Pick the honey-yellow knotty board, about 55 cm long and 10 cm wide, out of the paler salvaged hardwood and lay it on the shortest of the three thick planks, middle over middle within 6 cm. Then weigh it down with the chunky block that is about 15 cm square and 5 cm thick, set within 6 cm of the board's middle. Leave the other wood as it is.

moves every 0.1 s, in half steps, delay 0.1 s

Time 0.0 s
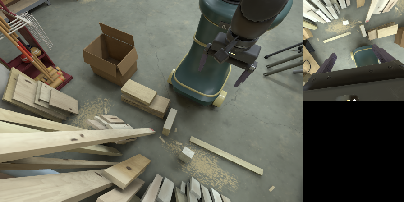C560 R554598331500600500415500552110e573472367

hold
R500502500
R500510500e500510500
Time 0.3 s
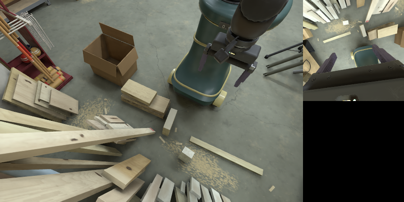C560 R554598331500600500415500552110e573472367

R500518500e501520502
R500528500e501530502
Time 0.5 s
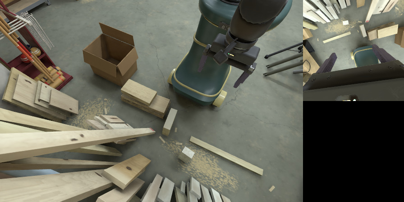C560 R554600331500600500415500552110e573473367

R500536500e500536500
R500544500e498542496
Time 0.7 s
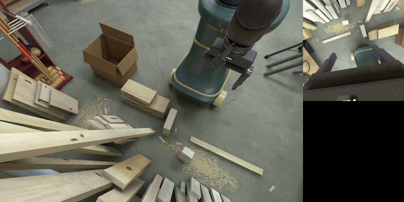C560 R554603331500600500415500552110e573476367

R500550500e497546493
R500546500e498544496
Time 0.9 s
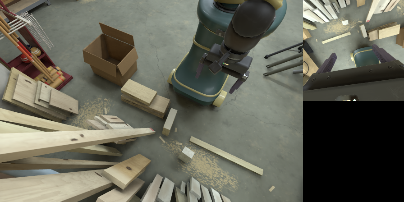C560 R554607331500600500415500552110e573481366

R500544500e499542498
R501540502e500540500
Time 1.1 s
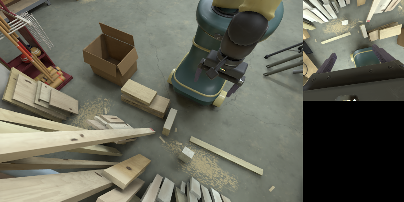C560 R554614331500600500415500552110e573486366

R501538502e501538502
R500538500e501540502
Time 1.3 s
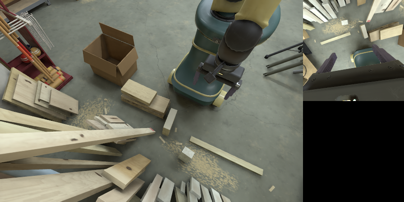C560 R554619331500600500415500552110e573491365

R500540500e500542500
R500540500e500540500
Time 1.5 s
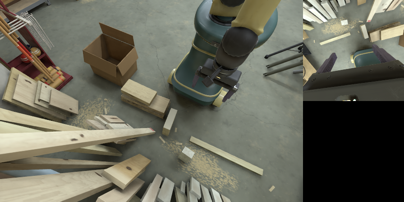C560 R554623331500600500415500552110e573495366

R500536500e501538502
R500540500e500540500
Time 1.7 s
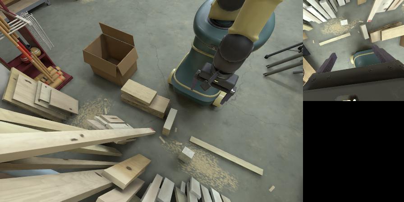C560 R554627331500600500415500552110e573500366

R500542500e499542498
R500540500e500540500
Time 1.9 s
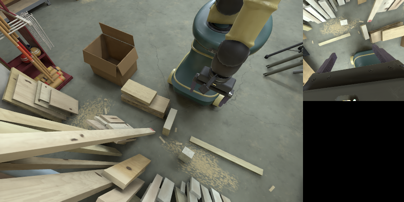C560 R554632331500600500415500552110e573504366

R500538500e500540500
R500536500e501538502
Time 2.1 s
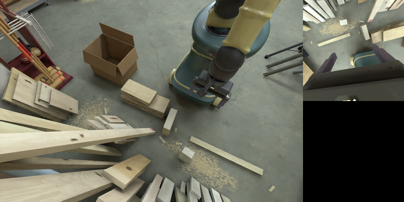C560 R554636331500600500415500552110e573509365

R500538500e501540502
R500540500e500540500
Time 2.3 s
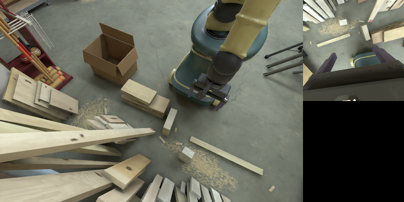C560 R554640331500600500415500552110e573513366

R500538500e500540500
R500540500e500540500
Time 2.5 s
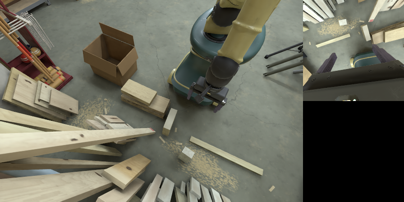C560 R554645331500600500415500552110e573517366

R500540500e500540500
R500540500e500540500
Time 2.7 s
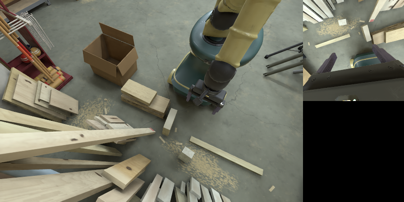C560 R554650331500600500415500552110e573522366

R501536502e502538504
R500530500e503536507
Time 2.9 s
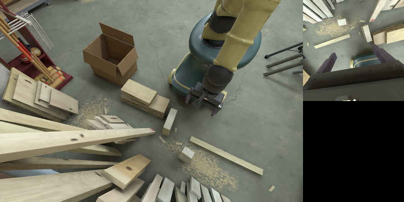C560 R554653331500600500415500552110e573526366

R500520500e504526509
R500512500e502516504
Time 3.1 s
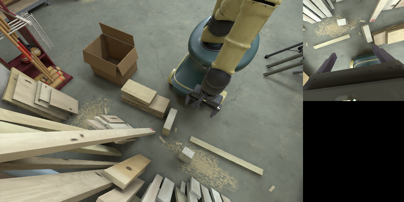C560 R554657331500600500415500552110e573530366

hold
hold
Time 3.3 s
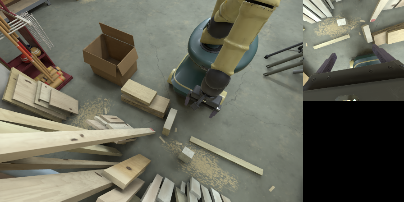C560 R554658331500600500415500552110e573532367

R483512488499502503500
R465524472495502504500
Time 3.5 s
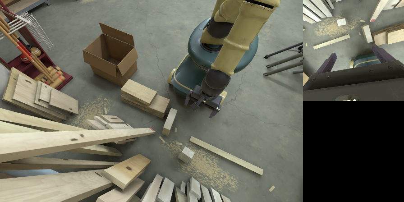C560 R554658331500600500415500552110e573532367

R448534460494504507500
R438542452493504508500
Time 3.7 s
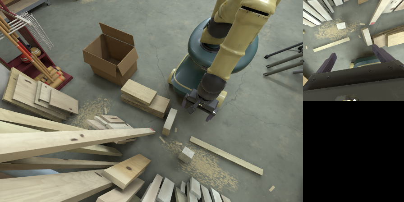C560 R549661326498600498415499553110e571534364

R431548447492504511500
R424548443490506511500
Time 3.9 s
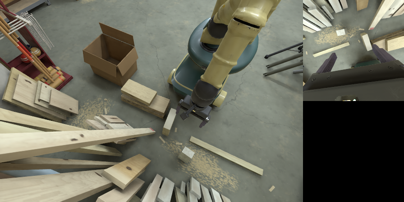C560 R542667321495600496416498555110e568539359

R425548440490506511500
R424550441492506511500
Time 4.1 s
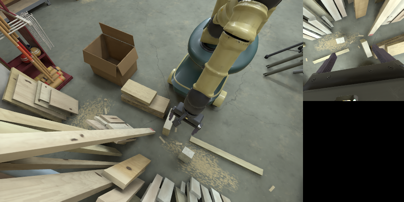C560 R534672314490599493418496557110e564545353

R424550441492506511500
R424550441490504511500
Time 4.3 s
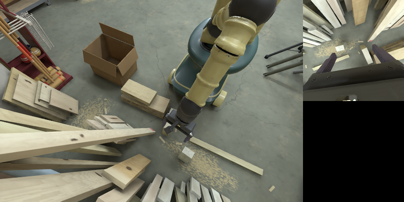C560 R526678307487599490419495559110e561552348

R424550441490504511500
R426548442490506511500
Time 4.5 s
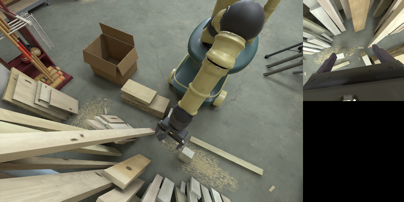C560 R517683301483598487421494560110e557559343

R424548441490506511500
R424548443490504511500
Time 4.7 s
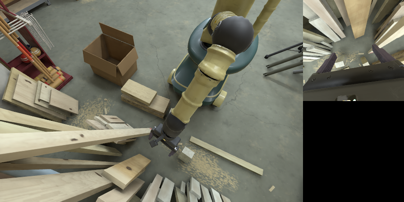C560 R509689294478596484422493563110e553567340

R427542453491504509500
R434534463493504508500
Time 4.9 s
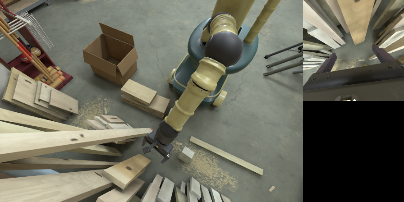C560 R501694288475595481424492564110e550576336

R446526475494504507500
R462518485495502504500
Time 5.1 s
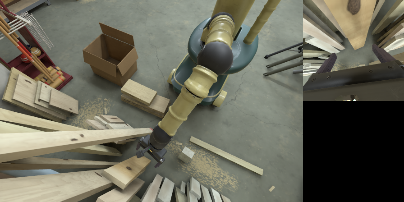C560 R494698284472594480425492565110e547583335

R479508492
R494502496498500501500
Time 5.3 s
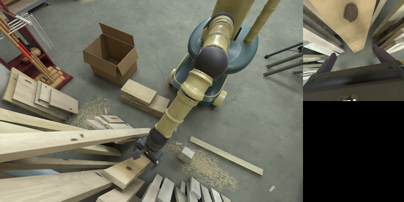C560 R491699283471593479425492566110e544587335

hold
hold
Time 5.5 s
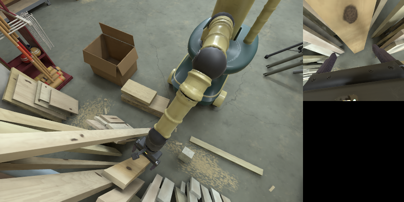C560 R490700283471593478425492566110e544587335

R491512500498500501500
R481526498
R477534498
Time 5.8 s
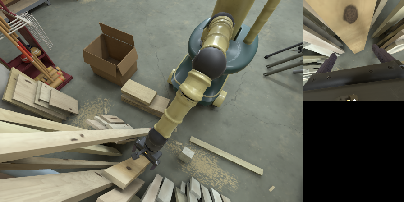C560 R490700283471593478425492566110e543588335

R476534496
R472532498498496501500
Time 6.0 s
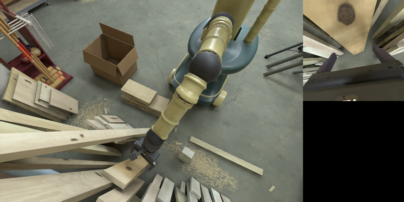C560 R487705282470593478426492566110e541592335

R474530497497494499500
R480526494498490496500
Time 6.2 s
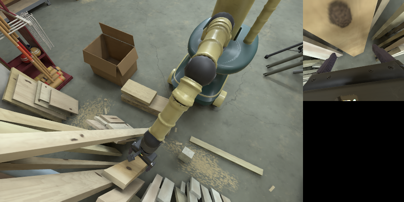C560 R484708282470593477425492565110e538597335

R485520492498488496500
R489514492498486496500
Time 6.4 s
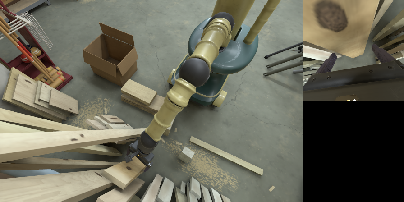C560 R482711281473593476422494563110e534600336

R493512490497484495500
R494510492496486495500
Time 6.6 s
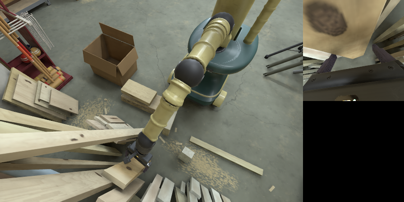C560 R480713280475593474419495559110e531603338

R494506492496486497500
R496504491498486496500
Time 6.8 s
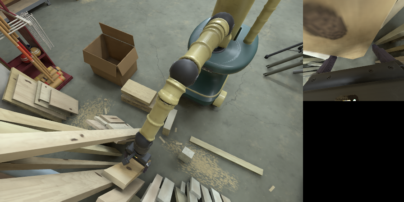C560 R480714279479593471416498554110e527605340

R497504493498490496500
hold
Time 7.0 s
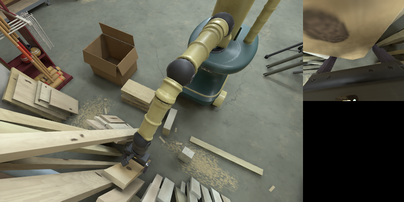C560 R479715278481593469413499550110e525606342

hold
hold
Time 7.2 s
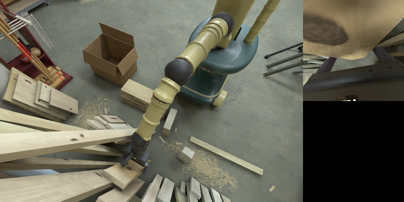C560 R479715278483593469412500548110e524607342

R500500500500500500460
R500500500500498500460
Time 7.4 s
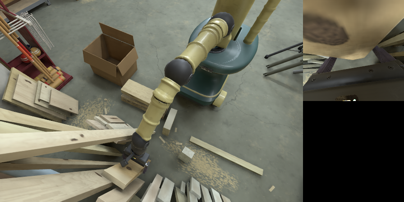C560 R479715278483593469412500548110e524607342

R500498500500498500460
R500498500500500500490
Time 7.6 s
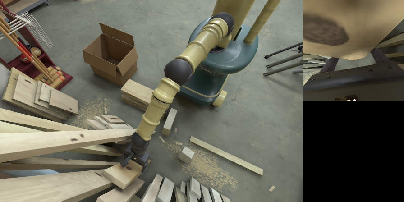C560 R479715278483593468412500547093e524607343

R500498500500502500490
R505492502500504500490
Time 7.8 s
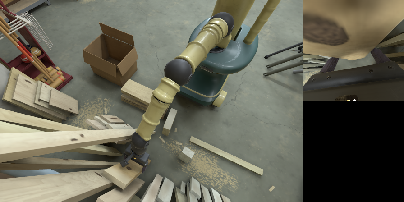C560 R479715278483593469412500547094e524607343

R514482502501508502500
R525466501501510502500
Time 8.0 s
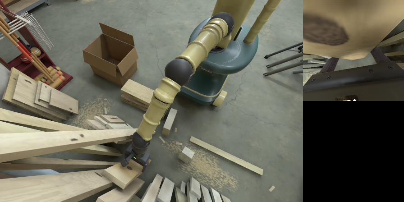C560 R480715278482594469413500549094e524606342

R537454504503508501500
R549442510504504498500
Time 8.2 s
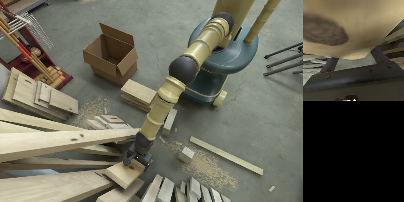C560 R483711278481594470415499553094e527602341

R559436517504500494500
R560426529503496492500
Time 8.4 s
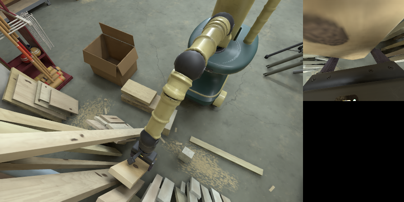C560 R489705280481594472415499553094e531595339

R557422542505492491500
R548418555504492489500
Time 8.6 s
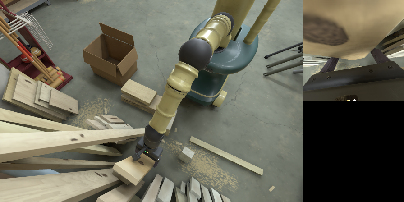C560 R496698284485595473414501552094e533585341

R540418567505492487500
R525422577505490487500
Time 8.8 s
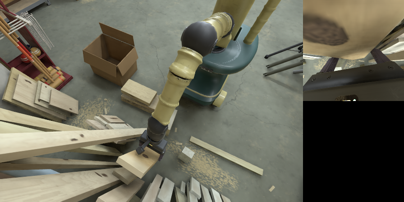C560 R500691288488596474413503550094e534574345

R514432582504490489500
R502446583505492491500
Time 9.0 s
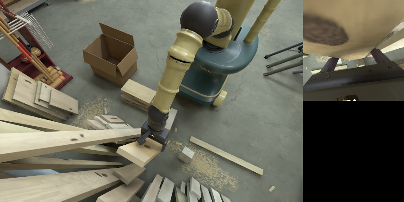C560 R503681299495597476411507546094e532564352

R494458580506492490500
R486474582506494490500
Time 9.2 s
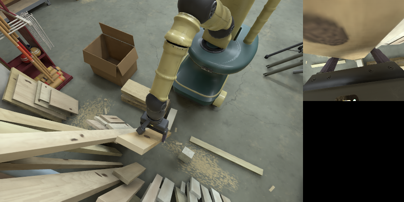C560 R503677305497597477410508544094e530557360

R477486584507494492500
R472502586510494493500
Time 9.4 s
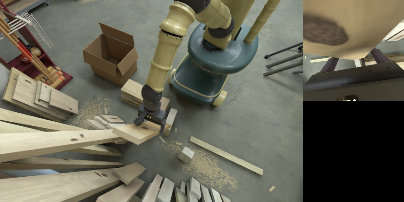C560 R501674316502598480410510541094e527554366

R468512588512496492500
R467522589513498494500
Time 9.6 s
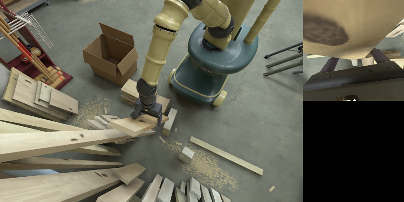C560 R497675326505599485409511540094e524553370

R465528590513498494500
R464534592514498493500e467526515
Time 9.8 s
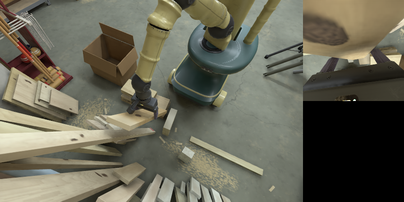C560 R493678335507599490409510540094e520554373

R465538594517498494500e468530508
R467540595518498496500
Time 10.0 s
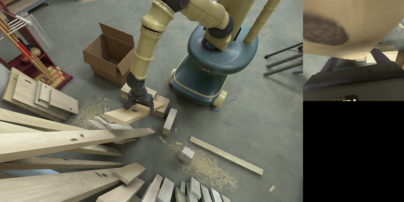C560 R489683345510599496409511539094e516557375

R464542597519498493500
R466544591521500492500
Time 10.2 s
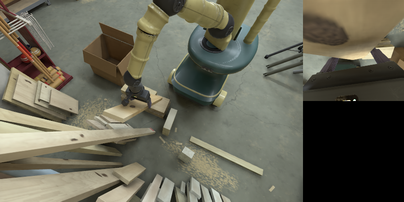C560 R486688356512599504408509539094e513561376

R468542588521502492500
R475544587523500493500
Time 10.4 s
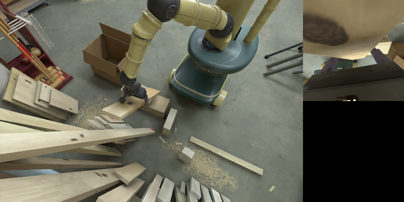C560 R482694366515598512409509540094e508566377

R479548587525500493500
R485556586526502490500
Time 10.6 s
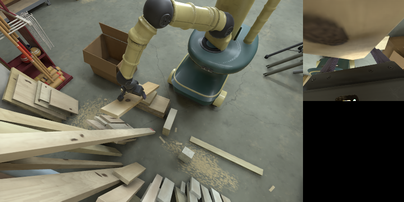C560 R479699376518596522409508541094e505572377

R489560589528502489500
R495562584529502491500
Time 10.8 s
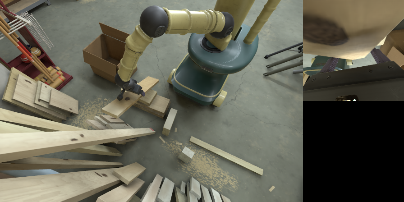C560 R477706386523592531410508543094e502580376

R499564582529502491500
R501568581531502490500
